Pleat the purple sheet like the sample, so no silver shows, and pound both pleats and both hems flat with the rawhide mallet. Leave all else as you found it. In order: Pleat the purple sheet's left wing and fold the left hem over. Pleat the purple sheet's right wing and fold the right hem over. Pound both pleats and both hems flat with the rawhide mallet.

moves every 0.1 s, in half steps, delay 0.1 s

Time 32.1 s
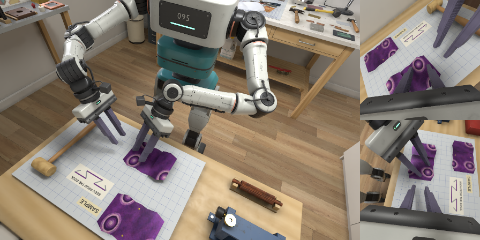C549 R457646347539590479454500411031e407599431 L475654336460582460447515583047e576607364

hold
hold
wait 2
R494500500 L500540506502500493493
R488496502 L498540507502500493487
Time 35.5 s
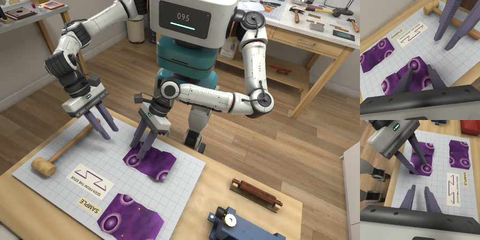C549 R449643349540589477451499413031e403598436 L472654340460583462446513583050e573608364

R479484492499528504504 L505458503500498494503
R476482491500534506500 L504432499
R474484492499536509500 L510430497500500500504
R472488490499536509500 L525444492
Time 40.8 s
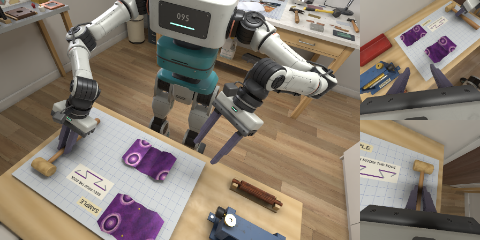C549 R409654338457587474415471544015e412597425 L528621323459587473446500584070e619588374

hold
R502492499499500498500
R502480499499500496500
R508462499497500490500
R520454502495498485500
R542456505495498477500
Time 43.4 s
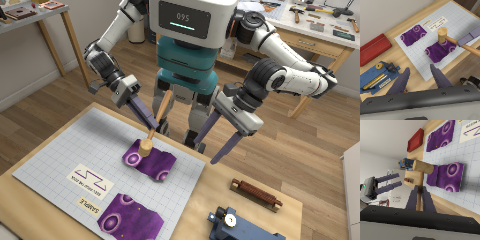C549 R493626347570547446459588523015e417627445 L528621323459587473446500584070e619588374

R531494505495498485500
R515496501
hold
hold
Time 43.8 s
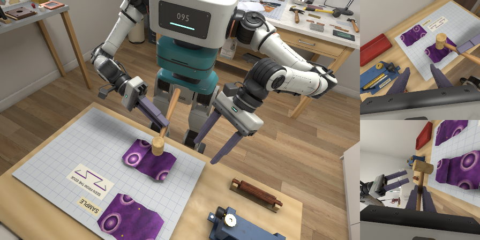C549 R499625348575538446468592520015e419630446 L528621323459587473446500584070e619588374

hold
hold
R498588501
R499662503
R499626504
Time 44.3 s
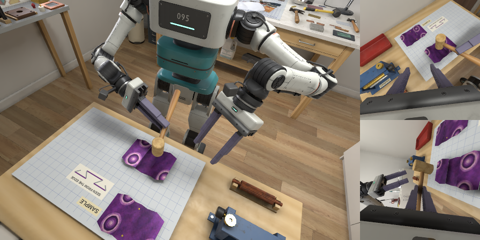C549 R498637348575539447467592520015e422635452 L528621323459587473446500584070e619588374

R501532502501502502500
R510446497
R522386489e497470444
R539386479
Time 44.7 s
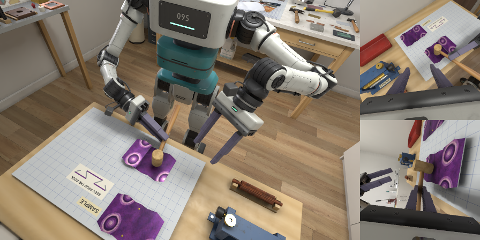C549 R500638347574539446467592521015e422633449 L528621323459587473446500584070e619588374

R549442476500500500500
R534552483
R513640494
R501618502
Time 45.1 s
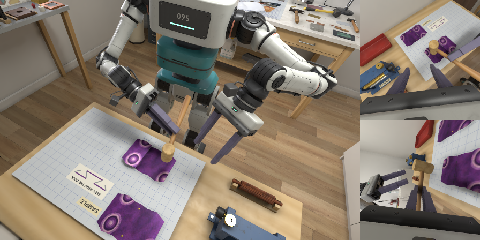C549 R508637343574540446466592521015e428635446 L528622323459587473446500584070e619588374

R493536504
R471444514
R442384527
R403386550
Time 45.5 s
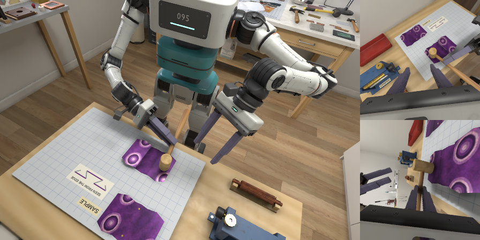C549 R504638345574539445467592521015e423633448 L528622323458587473446500584070e619588374

R380440564
R415552544
R469640516
R499618503
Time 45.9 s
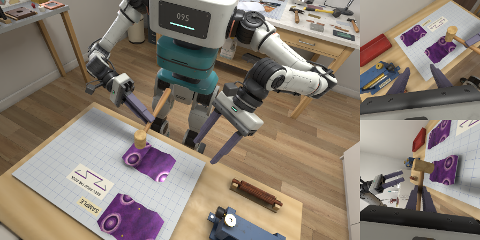C549 R485642355575539446467592521015e414634462 L528621323459587473446500584070e619588374

R500534500
R487444506
R476384512
R464386518
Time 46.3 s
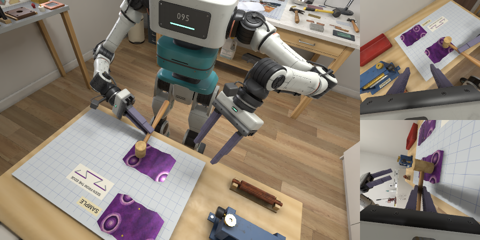C549 R482635356574539446467592521015e411631461 L528621323459587473446500584070e619588374

R457442524
R469552514e507520540
R489640504
R503618501
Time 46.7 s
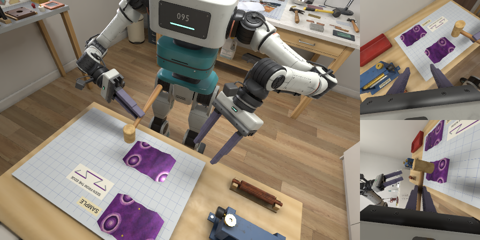C549 R476637359575539446467592521015e411633467 L528621323459587473446500584070e619588374

R503536501
R501446502
R498392501
R498412501
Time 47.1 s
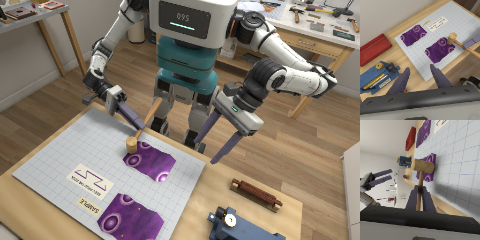C549 R476635359574539446467592521015e409630466 L528621323459587473446500584070e619588374

R501466502
R502496499
hold
hold
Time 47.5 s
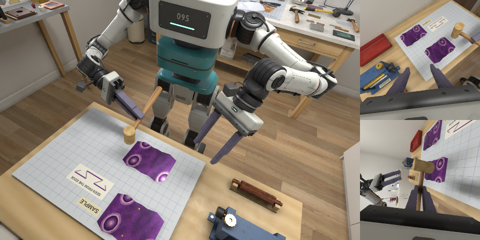C549 R476631359574539446467592521015e408629465 L528621323459587473446500584070e619588374

hold
R493500498501500504500
R484502495503500510500
R469504489506500519500
R459506484508500525500
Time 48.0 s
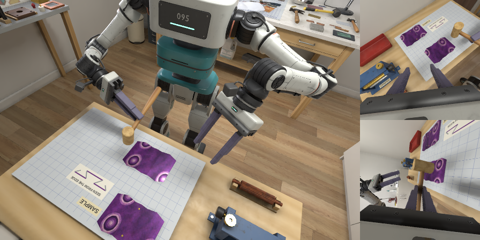C549 R474632359572544447462590523015e406626462 L528621323459587473446500584070e619588374

R450506481510502530500
R446506482510502532500
R444504482511502534500
R443504480511502534500
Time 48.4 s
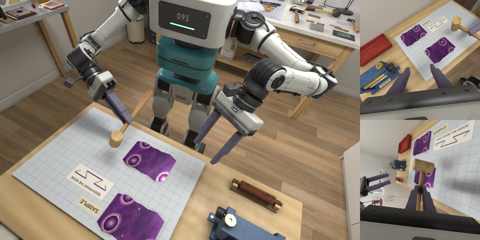C549 R463633355560563450443577530015e402617454 L528621323459587473446501584070e619588374

R443504480511502534500
R444504482512502532500
R446504482512502532500
R443504480511500534500
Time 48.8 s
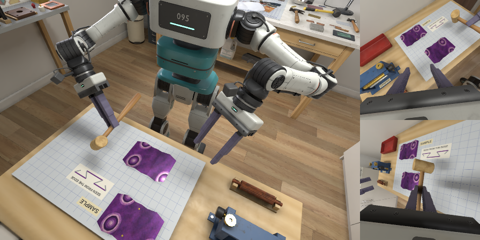C549 R449634350538582457425554537015e402608444 L528621323459587473446501584070e619588374

R441506481511500534500
R444508482510502532500
R442514483511502534500
R442520483511502534500
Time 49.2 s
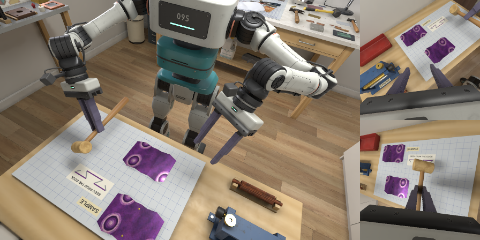C549 R438636346519591464415533541015e403600436 L528621323459587473446501584070e619588374

R441524481511502534500
R443524480510502532500
R444524482510502532500
R442524483511502534500
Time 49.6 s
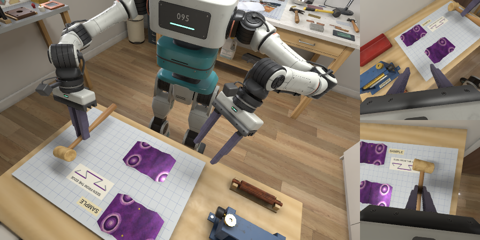C549 R425641342494596473411507544015e407596429 L528621323459587473446501584070e619588374

R442522483511500534500
R446520484510500532500
R456524487509502527500
R467526490506502519500
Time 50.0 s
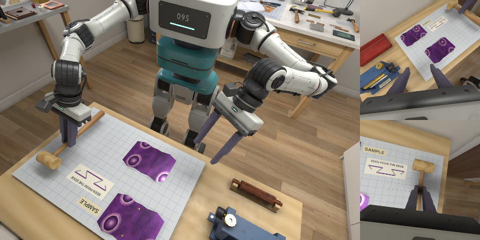C549 R413647339471594481412482544015e413593423 L528621323459587473446501584070e619588374

R481528493501500510500
R493526498499498504500
R498522501
R500514500
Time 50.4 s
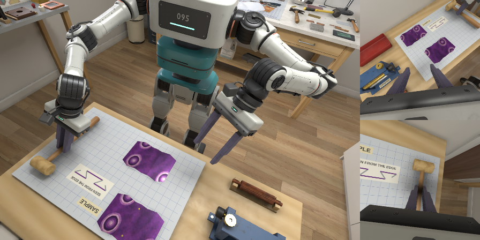C549 R409653338464592483414475544015e415595422 L528621323459587473446500584070e619588374

hold
hold
hold
R500500500500500500517
hold
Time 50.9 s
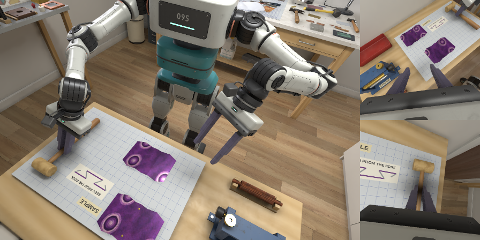C549 R409654338464592483414475544015e415595422 L528621323459587473446500584070e619588374

hold
hold
hold
hold
R503496501500500500494
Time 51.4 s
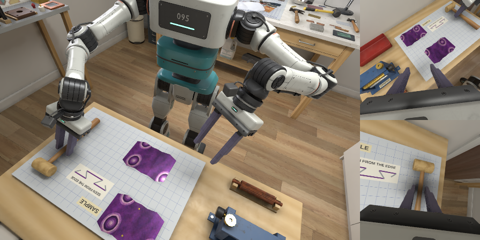C549 R410654338464592483414475544032e415595422 L528621323459587473446500584070e619588374

R505490503
R508478504500500500515
R513464508
R517454513495500497535
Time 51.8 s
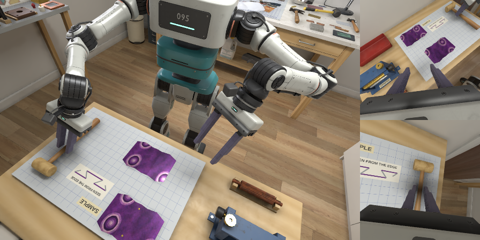C549 R411649339464592482414475544031e414594422 L528621323459587473446500584070e619588374

R519448521490500495500
R517442528483500493523
R519438534477498488500
R518440536475498487504
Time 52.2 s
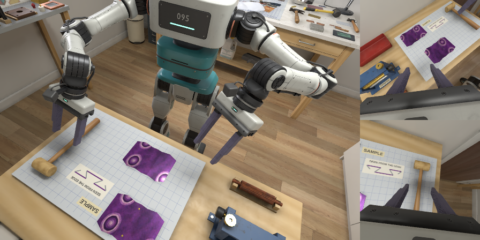C549 R416637344469591470412485546076e405592431 L528621323458587473446500584070e619588374

R515444535475498487500e459510555
R514456529480498490500
R511472520487498494500
R505484509494500496500
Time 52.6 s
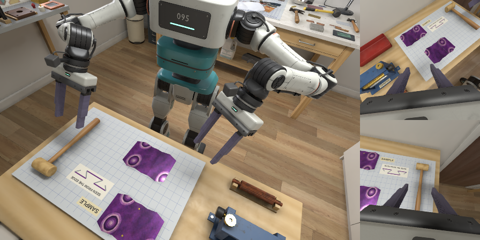C549 R418627351476587456411499545080e398594441 L528621323458587473446500584070e619588374

R501494504
hold
hold
hold
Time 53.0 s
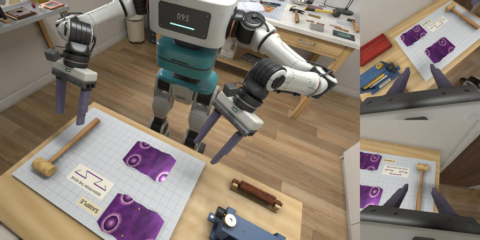C549 R419626351477587456411500546080e397594441 L528621323459587473446500584070e619588374

hold
hold
hold
hold
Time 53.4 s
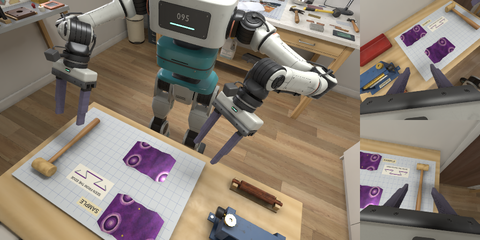C549 R419626351477587456411500546080e397594441 L528621323459587473446500584070e619588374

hold
hold
hold
hold
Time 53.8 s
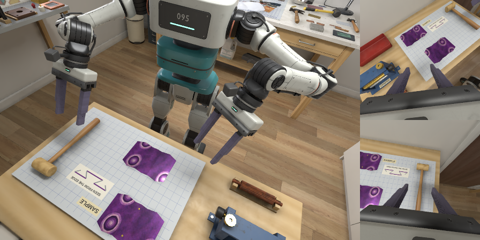C549 R419626351477587456411500546080e397594441 L528621323459587473446500584070e619588374

done
